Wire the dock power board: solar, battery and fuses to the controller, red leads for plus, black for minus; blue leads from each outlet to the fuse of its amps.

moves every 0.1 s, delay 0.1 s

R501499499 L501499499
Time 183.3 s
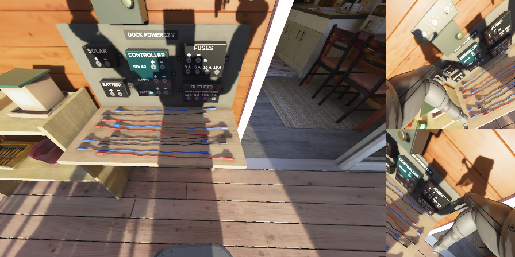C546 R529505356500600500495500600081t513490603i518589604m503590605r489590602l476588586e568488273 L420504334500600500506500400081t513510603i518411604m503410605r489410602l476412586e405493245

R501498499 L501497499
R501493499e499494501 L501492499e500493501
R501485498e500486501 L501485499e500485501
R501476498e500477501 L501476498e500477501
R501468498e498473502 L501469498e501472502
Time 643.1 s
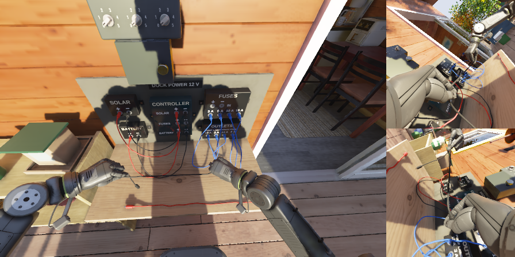C546 R521627319483577561414458530000t513534603i514541605m505538553r491536547l482535543e591622229 L446610304542580543426557465000t509465604i514459605m506462553r491464547l482465543e391601209

hold
Rt502517492
hold
hold
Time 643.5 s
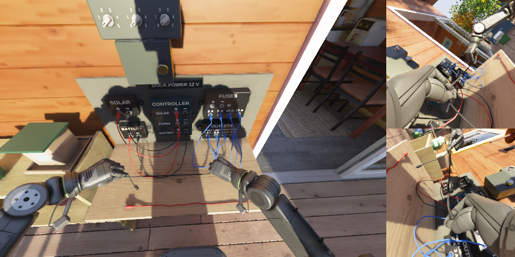C546 R521627319483577561414458530000t513534603i514542605m505538553r491536547l482535543e591622229 L446610304542580543426557466000t509465604i514459605m506462553r491464547l482465543e391601209

hold
hold
Rt501517493
hold
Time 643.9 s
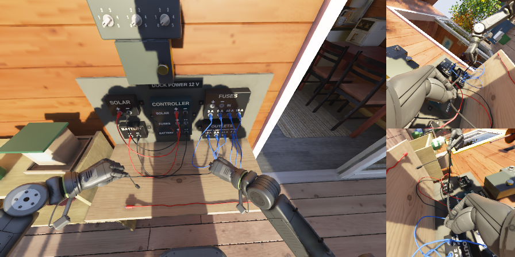C546 R521627319483577561414458530000t513534603i514541605m505538553r491536547l482535543e591622229 L446610304542580543426557466000t509465604i514459605m506462553r491464547l482465543e391601209

hold
hold
hold
hold
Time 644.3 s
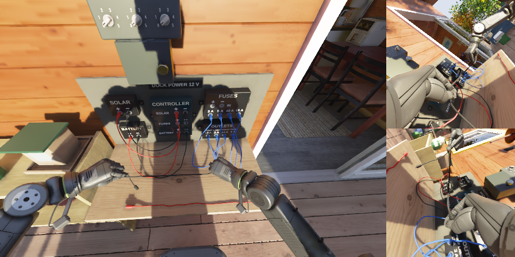C546 R521627319483577561414458530000t512534603i514541605m505538553r491536547l482535543e591622229 L446610304542580543426557465000t509465604i514459605m506462553r491464547l482465543e391601209

hold
hold
hold
hold
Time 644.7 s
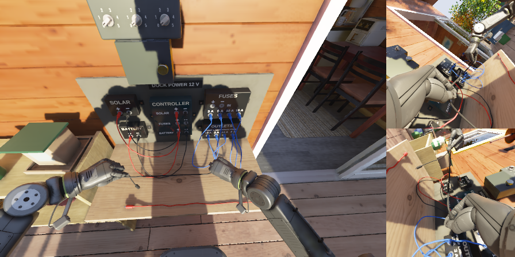C546 R521627319483577561414458530000t512534603i514541605m505538553r491536547l482535543e591622229 L446610304542580543426557465000t509465604i514459605m506462553r491464547l482465543e391601209

hold
hold
hold
R501500500500501500500 L501499499499500500500
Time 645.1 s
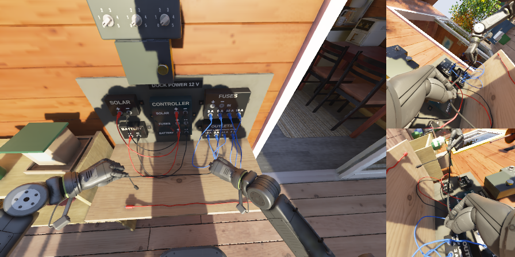C546 R521627319483577561414458530000t512534603i514541605m505538553r491536547l482535543e591622229 L446610304542580543426557465000t509465604i514459605m506462553r491464547l482465543e391601209

R501501499500502499500 L501501498499499501500
R501503499499504499500 L503505497499498503500
R501505498498506498500 L505508496498496504500
R502507498497510497500 L509513496498495506500
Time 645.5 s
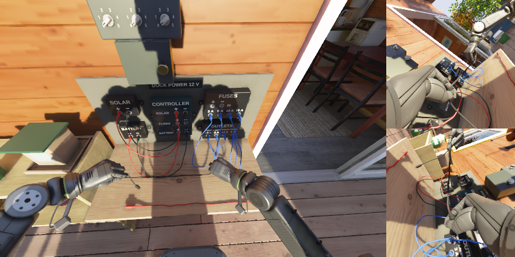C546 R521628319486578561415459533000t512534603i514541605m505538553r491536547l482535543e588623228 L447611303539581543425555463000t509465604i514459605m506462553r491464547l482465543e391601208

R504510497496513496500t503518492 L513516495497494507500
R509514496496516495500 L519519496497493508500
R516517496495517494500 L523521497497493508500
R524519496495517494500 L528520499497493508500
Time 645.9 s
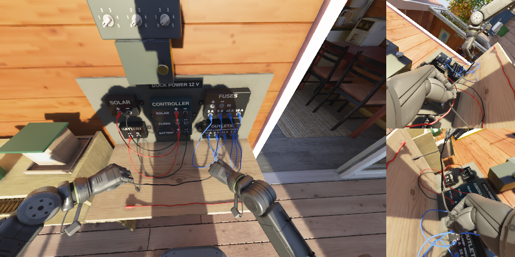C546 R523632318499581559419465547000t510535603i514541604m505538553r491536547l482535543e579626222 L451617302530586542424548456000t509465604i514460605m506462553r491464547l482465543e391600208

R529519497495516495500t505517493 L531520501497494507500
R532519497496514496500e487498478 L533519503498494506500
R534518498496513496500e491497481 L533519504498494506500
R535518499497512496500 L532519505497493507500
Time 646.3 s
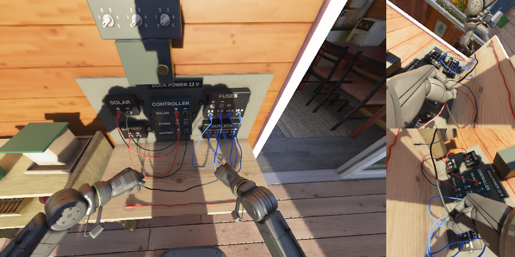C546 R531638317510583555425470559000t511534603i514541604m505538553r491536547l482535543e575626217 L459623302522588541424542451000t509465604i514460605m506462553r491464547l482465543e394605211

R535518499497512496500t506518492 L531519505496491508500
R535518500497512496500 L530520506495489510500
R535518500496512496500 L529520507494486512500
R534518501496512496500 L528521508493485513500
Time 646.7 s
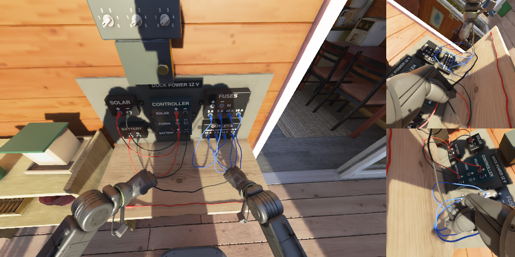C546 R542643317520584550432475569000t511534603i514541604m505538553r491536547l482535543e574625212 L468630304511591539425533442000t509465604i514460605m506462553r491464547l482465543e407617214

R534518501496512496500 L527521508492484513500
R534519501496512496500 L526522508492483513500
R533519501496513496500 L525522508493483513500
R532519502495516497500e488504501 L524524508494483511500e550513511
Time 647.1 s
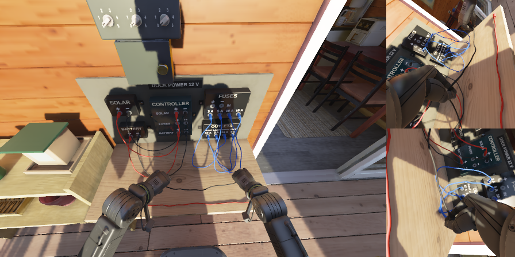C546 R554650317530586542441482579000t511534603i514541604m505538553r491536547l482535543e572624210 L476638307490595530434517427000t509465604i515460604m506462553r491464547l482465543e430628218

R529518502493518497500e488505506 L523525508496484510500e539509511
R527518503492520497500e490506510 L522526508498484508500e533506507
R525517503492521498500t506518492e493506513 L521527507500484506500
R524516503492520498500e497505515 L520526506501485504500
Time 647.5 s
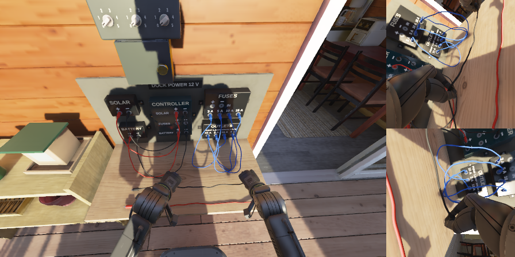C546 R563656318539587529458489590000t511534603i514541604m505538553r491536547l482535543e569626212 L482646309476594524447508416000t509465604i515460604m506462553r491464547l482465543e442631221

R522515502493519498500e501505515 L519525505501487503500
R519513502494517498500i504483491e502504515 L516522504501488503500
R516512502495515498500e502504514 L513519504501490503500
R513509502496512499500e503503512 L510516503501492502500
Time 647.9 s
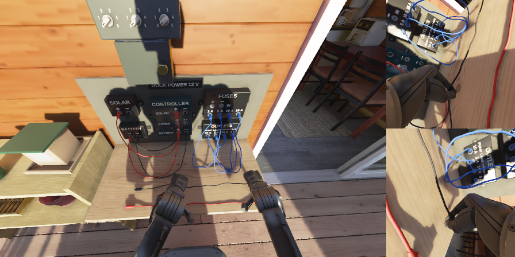C546 R568660318544588516473496596000t511534603i514541604m505538553r491536547l482535543e569627216 L487652310471593521457507410000t509465604i515460604m506462553r491464547l482465543e449631220

R511507501496509499500e503502510 L508512503501494502500
R508504500497506499500e503501507 L505509502501496501500
R505502500498504499500e501501505 L504505501500497500500
R502501500e500500503 L502503500500498500500
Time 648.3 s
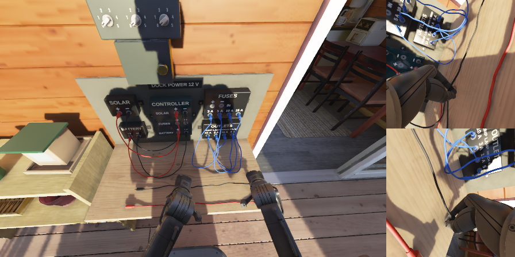C546 R572662318546588508483500599000t511534603i514540604m505538553r491536547l482535543e570628219 L490656311467592520463507407000t508465604i515460604m506462553r491464547l482465543e454631220

Re500500501
R500501500500501500500t506517493i503485493
Rt506519492i503483492
hold
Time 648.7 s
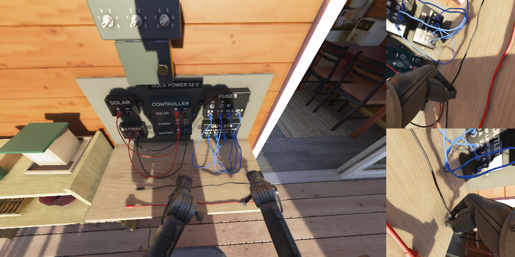C545 R572662319547588507484500599000t512534604i514540604m505538553r491536547l482535543e570628220 L490657311467592519464507407000t508465604i515460604m506462553r491464547l482465543e455631220

hold
Rt506520491i503483491
Rt507520491
hold
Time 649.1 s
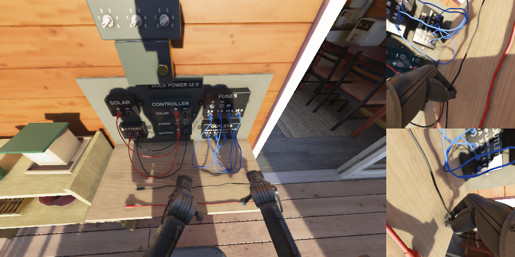C545 R572662319547588507485500599000t512534604i515540604m505538553r491536547l482535543e570628220 L490657311467592519464507407000t508465604i515460604m506462553r491464547l482465543e455631220

R500501499 L499500501
hold
hold
hold
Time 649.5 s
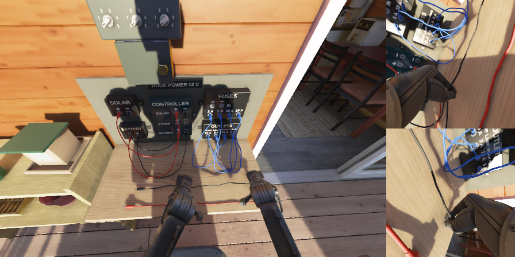C546 R572662319547588507485500599000t512534604i515540604m505538553r491536547l482535543e570628220 L490657312467592519464507407000t508465604i515460604m506462553r491464547l482465543e455631220

hold
R500500500
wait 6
Ri503484492
Rt504513494i502489495 Lt506485494i503514493
Rt501502498i501498499 L500501500498501501500t505495498i501503498m500501503r500500501l500500501e497501506
Rt500497500i501503501 L500502501495502502500t504513501i498484502m500502506r500502505l501501505e496502513
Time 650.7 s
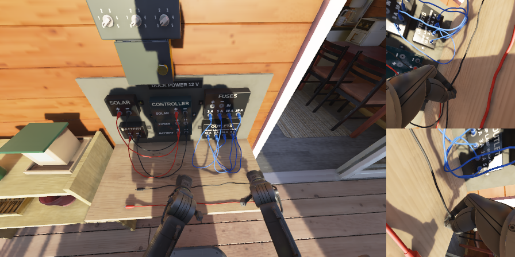C546 R572662319547588507484500599000t512533604i514540604m505538553r491536547l482535543e570628220 L490657312467592519464507407000t508465604i515461604m506462553r491464547l482465543e455631221

Rt500497500i501504501 L500505503491504504500t504523500i498473501m500500505l501502506
Rt500497500i500505501 L501506504488505505500t502523500i498475500m500500505r500502506
R499501499t500497500 L501507505487505505500m500500504r500501504l500501503e500502527
R499501499500500499500t500494500i499511500m500499502r500500501l500500501 L501506504487504505500m500500504e501501525
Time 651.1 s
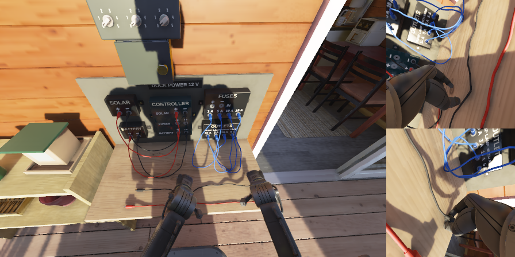C545 R572662319547588507485500599000t512530603i515542605m505538553r491536547l482535543e570628220 L490658312465593514461499408021t513483605i513437606m506463559r492466553l483467548e454631225

R497498498501499496500t500491501i498518501m500499505r500499503l500499503 L500504502490503504500t500502500e501500519
R495493498502499491500i497520500r500498506e503499499 L500502501e502500510
R492488497503498485500i497516500r500500504l501498504e505499499 Le502500504
R490484496504497481500t501500500i499503500m500500505r500500502l500500503e503499500
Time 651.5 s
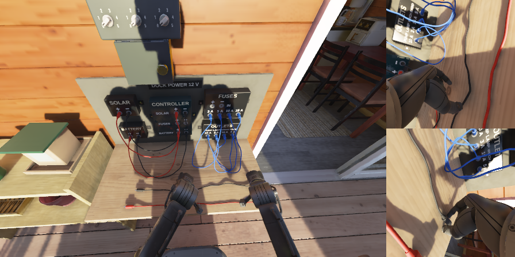C546 R572661318551586508484500599015t512521604i513560605m505537557r491534551l482534545e570628219 L490660313460592504458486410030t512490604i512432605m506463562r492466555l482467550e455632231

R489484496504497481500i500496501r500500502e498500499
R491486497503498484500l500500501
R494490498502499489500i500496500r500500502l500500501
Ri500498500m500500501r500500502
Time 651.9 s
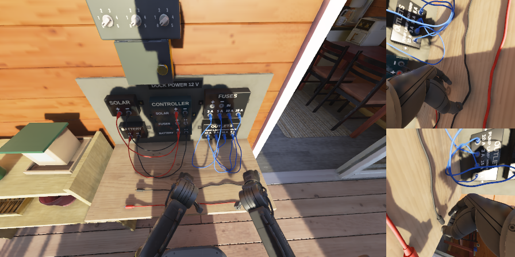C546 R570656318566575513481500598014t512521604i512559605m505536562r491534553l481534548e570628219 L490660313460592504458486410030t512490604i512432605m506463562r492466555l482467550e455632231

Rl501500501
hold
hold
Rl500499501 Lt500499500i500501500
L498496499501499501500t500493500i500507500e508499495
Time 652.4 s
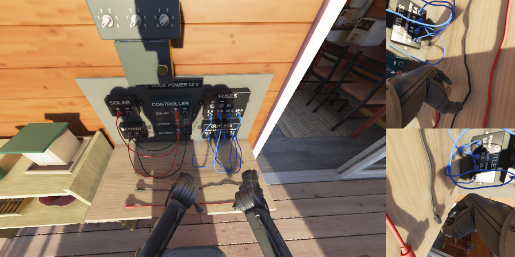C546 R569655317568572513481500598013t512522604i513558605m505536562r491534555l482534549e569628219 L490660313460592504458486410030t512490604i512432605m506463562r492466555l482467550e455632231

L495491499502497503500t500489500i500511500e516498490
L485484499504493506500t501495500i501504500e522497484
L473478498506491509500t501500500i500501500e521496481
L457480498507489510500t500497500i500503500e507498481
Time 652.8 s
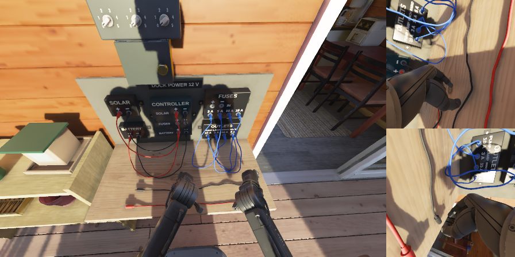C546 R569655317568572513481500598013t512522604i513558605m505536562r491534555l482533550e569628219 L489658313458591505461486409017t513482605i513440605m506463562r492466555l482467550e458631229

L445485497507488511500i500504500e490500484
L437491498507488511500t500490498i501509498m500500498r500500498l500500498e476502487
L433496498507488512500t500498500i500502500m499500500r500500501l500499500e472502487
L433500498507488512500t500496499i500503500r500500501e482500483
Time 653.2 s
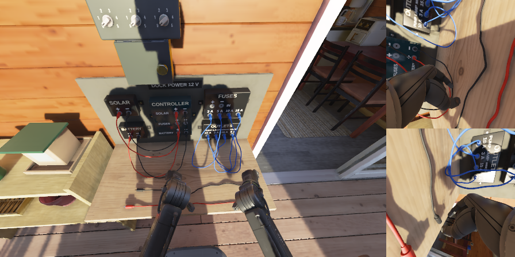C546 R569656317568572513481500598013t512522604i513558605m505536562r491534555l482533550e569628219 L474653313449586505473490404012t513478604i513444605m506463562r492466555l482467550e458631224

L435504498507488512500t499502501i499498501m500500501l500500501e486499482
L441507497507488512500t500497500i500502500
L450509497507489511500t500502501i500498501
L463509497507490510500t500502500
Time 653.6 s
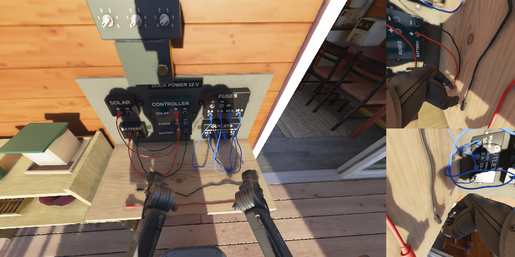C546 R569655317568572513481500598013t512522604i513558605m505536562r491534555l482533550e569628219 L454653313438579504486494401010t513476604i513445605m505463562r492466556l482467550e453631219

L476506498505492508500i500498500
L488504499
L495501499502497503500
hold
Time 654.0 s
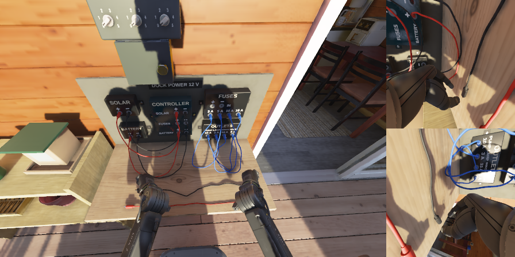C546 R569655317568572513481500598013t512522604i513558605m505536562r491534555l482533550e570628219 L444655312431572502496499400012t512478604i513443605m505463562r492466556l482467550e450630217

hold
hold
L500500500
R500500499500499500500 L500501500
R501504499500493500500 L499507500500501500500
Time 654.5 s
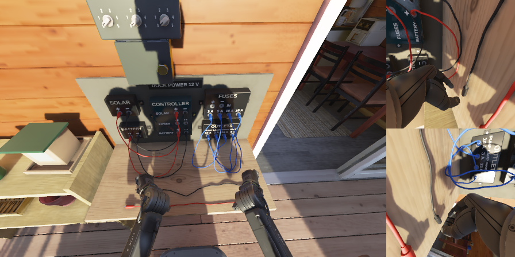C546 R569655317568572513481500598013t512522604i513558605m505536562r491534555l482533550e570628219 L444655312430572502497500400012t512478604i513443605m505463562r492466556l482467550e451630217

R502508499501487500500 L499513499
R503512499501484500500 L499516498
R503514499501484500500 L500517498
R502516499500488500500 L500515499
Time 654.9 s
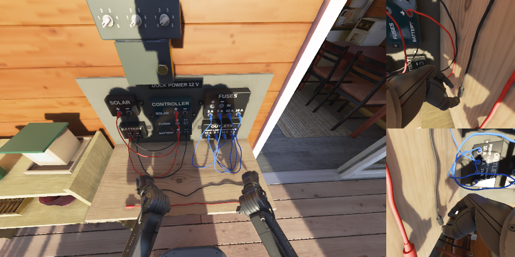C546 R570658318566572521470500595013t512522604i513558605m505536562r491534555l482533550e574626217 L444659312430572503496500400012t512478604i513443605m505463562r492466556l482467550e450630217

R501515499 L500513500
R500511499 L499509500
hold
hold
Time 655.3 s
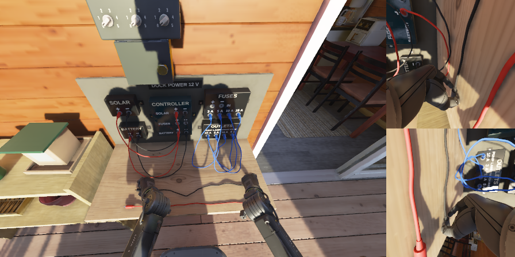C546 R570662318564572527462500592013t512522604i513558605m505536562r491534555l482533550e579624216 L444663312430572503496500400012t512478604i513443605m505463562r492466556l482467550e450630216

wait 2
Ri500499500
R500500500
hold
R500500501 Li499500501
Ri500499500 Lt501500501
Rt501501501i500498500
hold
Lt502500500
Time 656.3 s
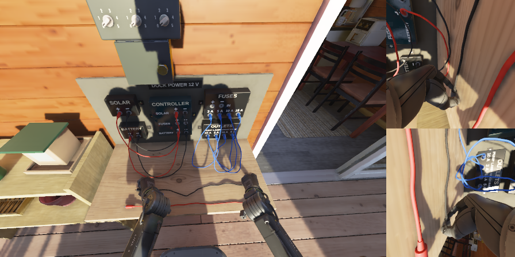C545 R570662318564572527462500592012t512522605i512557606m505536562r491534555l482533550e579624217 L444663312430572503496500400012t512478605i512443606m505463562r492466556l482467550e450630217

Ri500500499
R500501500t501505500i500496500 Lt502495499i501506499
Rt501507499i501495500 Lt501494500i501508500
R501501500t501508499
Rt501507500i501494500 L499501499t500495500i501508499
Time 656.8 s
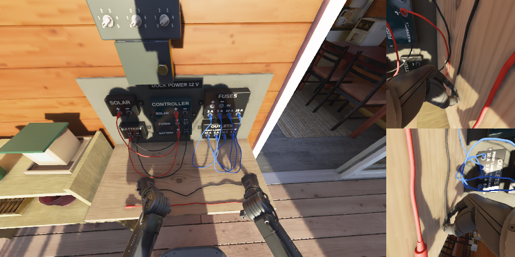C545 R570662318564572527462500592005t512528605i513554606m505536562r491534555l482533550e579624217 L444663312430572503496500400006t512473605i513447607m505463562r492466556l482467550e450630217

Ri500493500 Lt500495500i501511499
Rt500500499i500495500 Lt500494500
Rt501508497i502490496m500500499l501500499 Lt501495498i502509497
Rt502516494i503483493m500500497r500500498l501500498 Lt502487495i503516494m500500498r500500498l500500498
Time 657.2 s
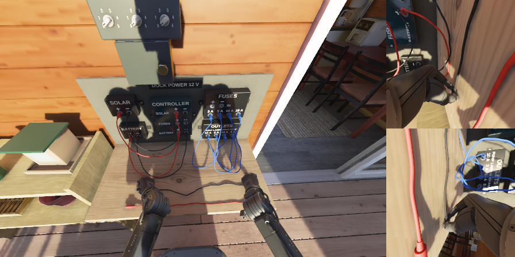C545 R570662318564572527462499592002t512529604i513551607m505536562r491534555l482533550e579624216 L444663312430572503496501400002t512471605i513450607m505463562r492466556l482467550e450630217

Rt503521491i504478489 Lt503480491i505523489m500500497l501500498
Ri504479491m500500497r500500498l501500498 L499501499t503479491i505524489r500500497
Ri504478491m500500497r500500498l501500498 Lt502479491i505525489m500500497l501499498
Rt502519492i504478490r500500498 Lr500500498
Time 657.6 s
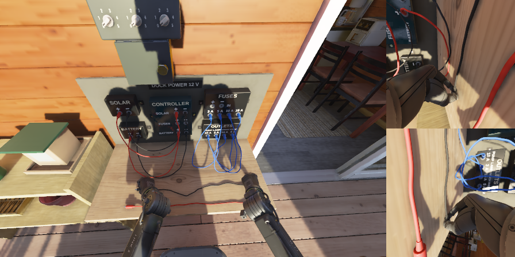C545 R570662318564572527462499592000t513532604i513551606m505537559r492534553l483533548e579624216 L444663312430572503496501400000t513470604i513450606m505463560r492466553l483467548e450630216

Rm500500497r500500498l500500498 Lm500500497r500500498l500500498
Lr500500498l500500498
R500498500500497500500m500500497r500500498l500500498 L499498500
R500495500500494500500 L499494501500501499500m500500498r500500498l500500498
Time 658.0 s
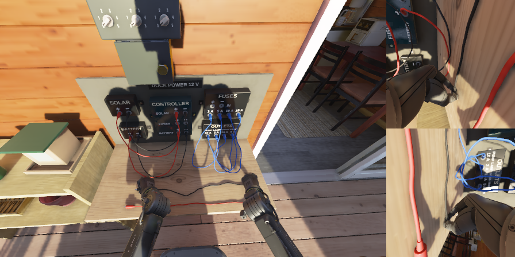C546 R570662318564572527461499592000t513531604i513551606m506537555r492534551l482533545e579624216 L444662312430572503496500400000t513470604i513451606m506463556r492467551l482466545e450630216

R500486502500490500500 L499484504502504497500
R499475504500487500500t502513495i503484494m500501498r500501498l500501499 L500473506504508495500t501485495i503518493m500500498r500499498l500499498
R498463505500485500500t501508498i502489497 L499462508507512493500t501491497i502513496m500500498e474498497
R497455506500484500500r500501498l500501499 L499454509510516491500t501490497e456497500
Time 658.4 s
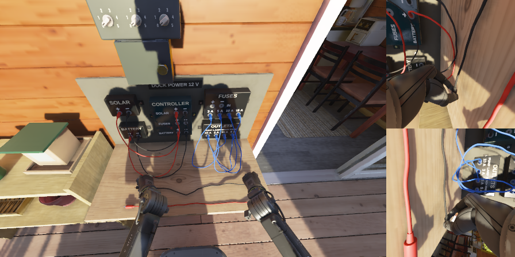C546 R570658319561572533453500588001t513531604i513551606m506537553r492534549l482533544e584622217 L444658313433574508491503400001t512471605i513451606m506463554r492466549l482466544e448630216

R497449507500483500500t501509497l500501499 L499449509512518489500m500499498r500499499l500499499e448494500
R495446508500482500500t501512496r500501499 L499447509512520488500t501488496i502514495
R494445508500482500500t501511496 L500446508512520488500t502485495i503515494
R493445509500482500500t502512496i502487495l500501500 L502446509512520488500t502483494i503517493r499499499
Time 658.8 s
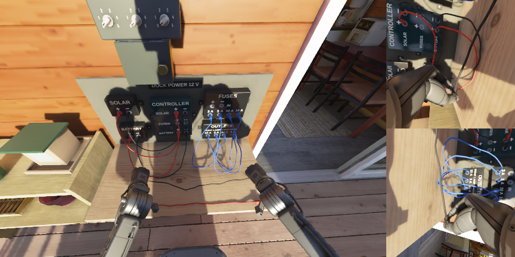C546 R569643322554572544438500578002t512530604i513551606m506538553r492535547l482535543e598616221 L444643317445579528474516405002t512471605i513451606m506462552r492465547l482465543e435629216

R492445512500483500500t502514495i502485494 L506448511512520488500t502481493i503519492
R490446515500483500500t502516494i503483493 L510451514513520488500t503479492i504521491
R488448518500483500500t501514495i502486495 L515456518513520488500t503477491i503523490
R486449520500482500500t502516494i503484494 L521462523513520488500i501523489
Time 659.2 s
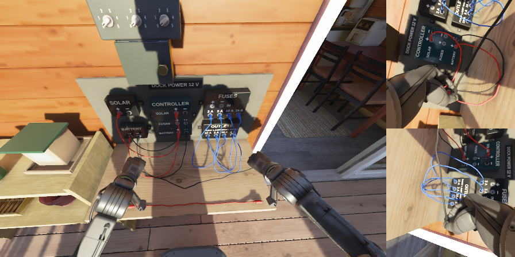C546 R566625327545572554423500564001t513530604i514550606m506538553r492536547l482535543e612605234 L447626322465579550457534416002t511471605i514451606m506462552r491464547l482465542e420625220

R484451522500482500500t502518493i502482493 L526469527512521488500t505478491
R483452524500482500500t502520492i503480491 L529476530512521488500
R481454525500483500500t503521491i504479491 L531484533512521487500
R479456527500483500500 L532490536513520487500
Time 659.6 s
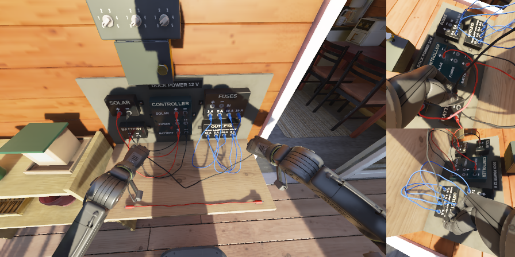C546 R561612333535572560414500551001t512531604i515550606m506538553r492536547l482535543e617598244 L455618330484576563446547430002t512471605i513452606m506462552r491464547l482465542e414624226

R475459529500483501500 L532496538513520487500
R472463530500482501500 L532501539513520487500
R469467532500482501500 L532505539513520487500
R466471532501482500500 L532506540512520487500
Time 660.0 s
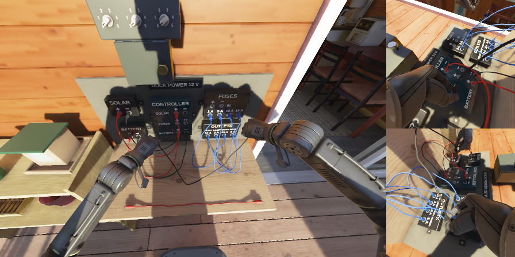C546 R553599343523572565405500533001t512531604i513550606m506538553r492536547l482535543e615593262 L467617343511566574441564452002t513471605i513452606m506462552r491464547l482465542e409621239

R464475533501482500500 L532507539512520487500
R464480533501482500500 L531507539512520488500
R466486532500482501500 L531507536513520488500i504522490
R469492530500482501500 L530506533513520488500
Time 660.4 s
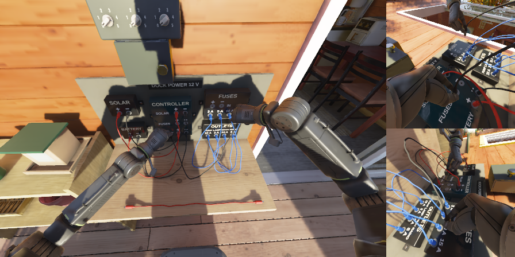C546 R542593354510572568401500515001t512531604i513550606m506538553r492536547l482535543e607593276 L479618355535553577442577473002t513471605i513452606m506462552r491464547l482465542e404612257

R475499528501483501500 L528505526512519489500
R480503525501485500500 L527503519511518490500
R487505521501489500500 L524501512508514493500
R491505517500492500500 L521500507505510495500t503484494i502516493
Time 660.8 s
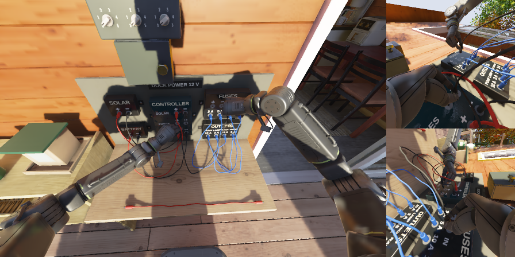C546 R535593361500572569400500500001t512531604i513550606m506538553r492536547l482535543e602593282 L487619362553540575448585491002t513471605i514452606m506462552r491464547l482465542e405605270

R495504512 L516499504t503489496i501511496r500499500
R498502508t504514495i503485494 L511500502t501489497i502513496
Rt503509497i502490496
Ri501490497
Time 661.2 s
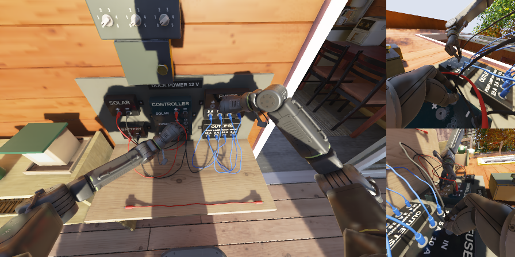C546 R533594365496572569400500494001t513531604i514550606m506538553r492536547l482535543e599593286 L492619363559536572450587497003t513472605i513452606m506462552r491464547l482465542e409603276

hold
Rt501510497
L500499499
hold
hold
